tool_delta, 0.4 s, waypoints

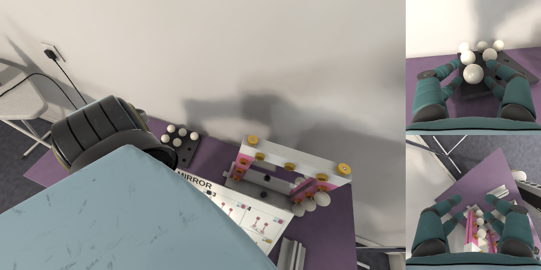R 484 421 -24, 0 100 -1, -84 0 -54, 39, tips 18 -27 131, 19 28 131, -19 27 131, -19 -27 131. L -207 690 383, 55 17 82, 83 0 -56, 43, tips 19 30 131, 19 -30 131, -19 -30 131, -19 29 131. Base. Head 52 56. Camera 1479, 0 83 56, 100 0 0

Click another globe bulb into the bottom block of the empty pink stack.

R500500500500500500499t500500500i500500500m500500500r500500500 L496500506501503500498t500498500i500502500m500502500r500498500 B500500500 E499500
